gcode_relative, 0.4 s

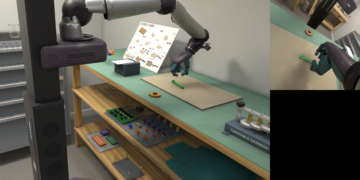R 580 -68 909, 0 0 -100, -97 24 0, 9, tips 17 29 106, 18 65 108, 7 43 74, -10 40 66, -21 39 59. Base. Camera -328 -950 1301, 54 76 -36, 82 -57 4

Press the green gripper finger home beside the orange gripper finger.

G91 G1 X-2.1 Y-1.7 Z-22.1 A0.0 B0.1 C0.5 S9.7
